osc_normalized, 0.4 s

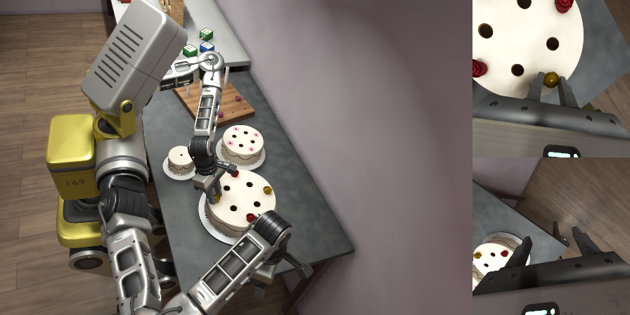R 360 -404 269, 12 -8 -99, -57 -82 0, 80. L 323 -56 112, 24 -25 -94, -71 -70 0, 29. Base. Camera 105 -681 1062, 26 62 -74, 96 -23 14

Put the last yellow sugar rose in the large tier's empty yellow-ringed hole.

[0.000, 0.000, 0.000, 0.000, 0.000, 0.000, -0.45, 0.002, -0.001, -0.001, 0.000, 0.000, 0.000, 0.23, 0.000, 0.000, 0.000]
